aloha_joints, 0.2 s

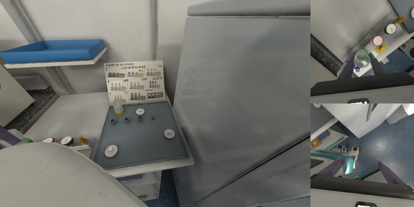R joints -9 113 71 140 153 -103 75, 161 -244 1179, 0 0 -100, 0 -100 0, 128. L joints 87 143 -81 104 94 -96 -32, 37 643 1012, 0 0 -100, 11 -99 0, 55. Torso joints 395. Base. Head 31 40. Camera 143 44 1374, 65 40 -64, 52 -85 0
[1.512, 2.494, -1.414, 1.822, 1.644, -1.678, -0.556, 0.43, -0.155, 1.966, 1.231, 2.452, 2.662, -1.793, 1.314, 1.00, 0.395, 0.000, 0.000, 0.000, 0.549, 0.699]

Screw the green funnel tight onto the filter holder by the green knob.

[1.525, 2.494, -1.418, 1.825, 1.635, -1.682, -1.035, 0.35, -0.156, 1.967, 1.231, 2.454, 2.661, -1.791, 1.314, 1.00, 0.396, 0.000, 0.000, 0.000, 0.549, 0.699]
